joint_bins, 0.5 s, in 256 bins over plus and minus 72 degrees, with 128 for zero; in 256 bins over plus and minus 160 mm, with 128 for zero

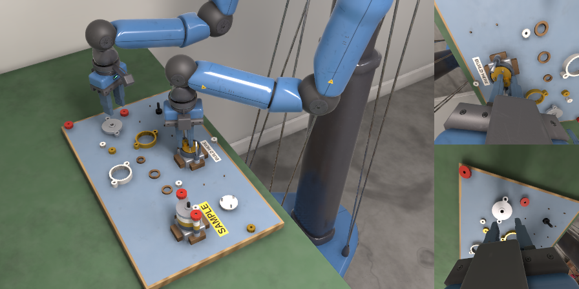R joints 0 11 94 0 -105 63, 501 -216 108, 0 0 -100, -89 -45 0, 36. L joints -38 4 98 0 -102 104, 383 -18 85, 0 0 -100, 92 -40 0, 17. Torso joints 832. Base. Camera 779 864 1004, -35 -63 -70, -87 49 0

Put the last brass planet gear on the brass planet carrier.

120 133 119 128 131 136 82 129 128 139 128 116 125 86 128 128 128 128
